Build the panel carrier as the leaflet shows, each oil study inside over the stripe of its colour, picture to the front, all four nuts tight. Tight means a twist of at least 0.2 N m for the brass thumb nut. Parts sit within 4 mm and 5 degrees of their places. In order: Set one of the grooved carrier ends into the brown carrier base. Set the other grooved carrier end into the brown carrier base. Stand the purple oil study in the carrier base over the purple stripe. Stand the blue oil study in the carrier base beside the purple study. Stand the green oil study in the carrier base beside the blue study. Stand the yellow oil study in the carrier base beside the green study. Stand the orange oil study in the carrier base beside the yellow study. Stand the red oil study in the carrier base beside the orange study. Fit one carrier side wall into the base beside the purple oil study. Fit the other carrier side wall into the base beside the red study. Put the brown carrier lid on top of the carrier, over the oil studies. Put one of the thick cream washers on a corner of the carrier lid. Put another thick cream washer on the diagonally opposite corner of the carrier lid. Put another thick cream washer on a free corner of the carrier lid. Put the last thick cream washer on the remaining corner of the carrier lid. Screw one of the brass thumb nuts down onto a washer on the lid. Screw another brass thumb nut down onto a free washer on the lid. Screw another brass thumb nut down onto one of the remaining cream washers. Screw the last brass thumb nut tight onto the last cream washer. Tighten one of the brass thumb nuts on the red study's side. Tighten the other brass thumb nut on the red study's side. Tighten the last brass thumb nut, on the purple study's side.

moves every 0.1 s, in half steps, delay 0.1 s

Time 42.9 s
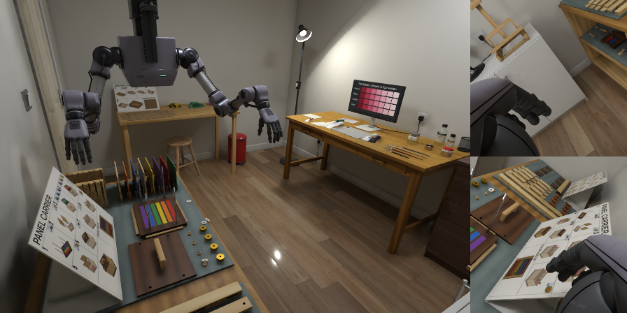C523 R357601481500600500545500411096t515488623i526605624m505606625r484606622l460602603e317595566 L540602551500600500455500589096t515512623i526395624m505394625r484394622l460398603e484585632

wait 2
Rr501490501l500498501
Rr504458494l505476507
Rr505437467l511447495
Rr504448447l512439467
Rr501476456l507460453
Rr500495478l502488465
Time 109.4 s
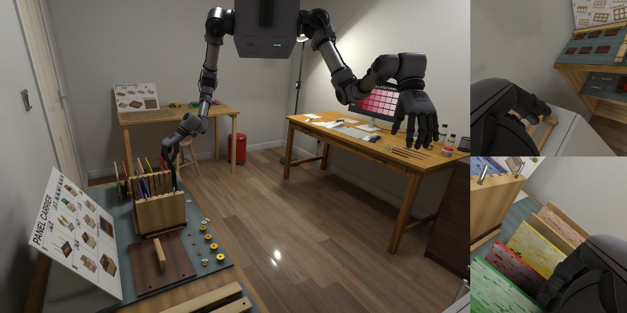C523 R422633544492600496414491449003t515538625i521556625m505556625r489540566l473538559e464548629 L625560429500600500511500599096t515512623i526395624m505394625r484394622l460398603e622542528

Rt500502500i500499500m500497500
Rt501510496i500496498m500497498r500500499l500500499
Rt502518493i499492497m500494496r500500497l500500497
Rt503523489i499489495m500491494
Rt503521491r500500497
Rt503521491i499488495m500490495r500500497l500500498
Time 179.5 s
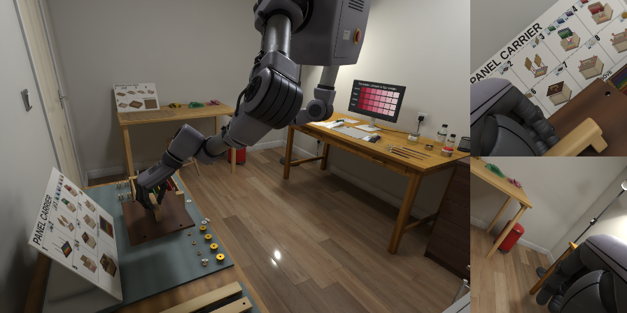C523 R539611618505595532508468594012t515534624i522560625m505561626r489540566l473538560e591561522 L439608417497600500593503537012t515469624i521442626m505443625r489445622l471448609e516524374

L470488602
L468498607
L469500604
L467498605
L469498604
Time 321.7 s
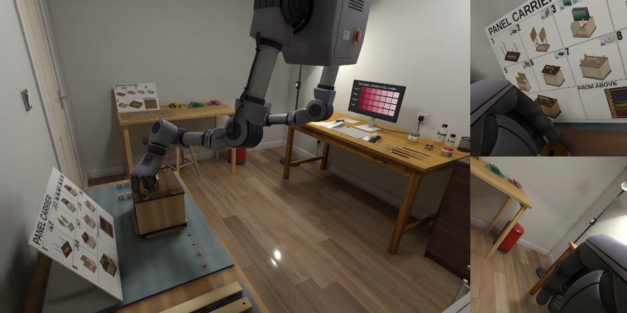C523 R539611618505595532508468594012t515534624i522560625m505561626r489540566l473538560e591561522 L423620445500600501543500590018t515470624i522436626m505437625r488458556l472460551e506559430

hold
L500500500500516500500
L500500500500536500500t502488497i499509497r500499500l500499499
L500500500500556500500
L499500498500570500500
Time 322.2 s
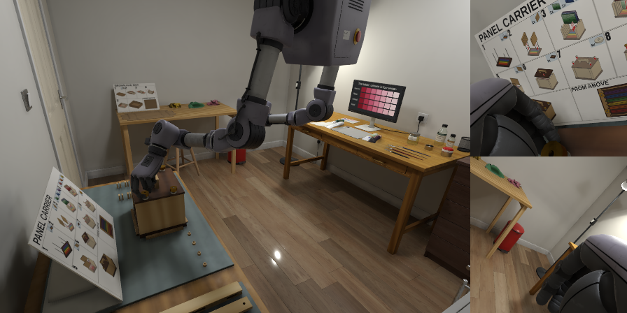C523 R539611618505595532508468594012t515534624i522560625m505561626r489540566l473538560e591561522 L423620445500600500555500584018t515470624i522436625m505438625r488458556l472460551e509558427

L501500497500576500500
L502500499500568500500t501490497i499506498m500503499
L500500500501540502500t500497499i500502499m500501499
L497500499503514501500t499500500i500500501m500499500
L496500497502502499500t499501500i500499500
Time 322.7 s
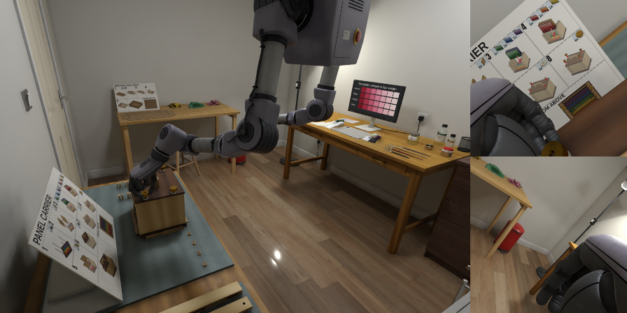C523 R539611618505595532508468594012t515534624i522560625m505561626r489540566l473538560e591561522 L423620444500600500592500540020t515471624i522435625m505438624r488457556l472459550e515555412

L494500497m500499500
L488502495t500500499i500499499m500498500
L484502493t500501500i500497500m500496500
L489500483t500500499i500496500m500496500
L494500476t501497499
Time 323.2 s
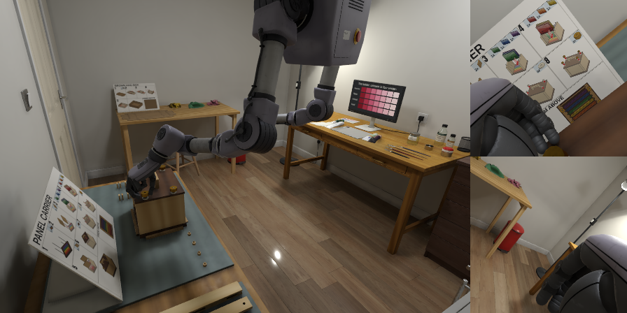C523 R539611618505595532508468594012t515534624i522560625m505561626r489540566l473538560e591561522 L421620444500600501592500539029t514479625i522434625m505435624r488457556l472459550e513554412

L492502473t500493499
L483500477t500491499
L477498488t501490499
L474498498t502490498
L475498512t504491498
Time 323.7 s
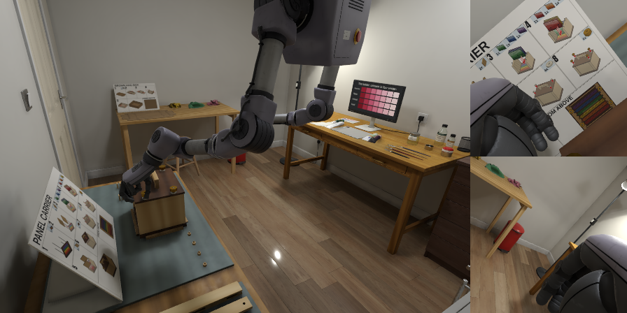C523 R539611618505595532508468594012t515534624i522560625m505561626r489540566l473538560e591561522 L418621438500600500592499539032t512479624i522431625m505433624r488457556l472459550e510552408

L478498522t505493499
L486500528
L496502530t505501501
L508502527t503504502
L516502521t502506502
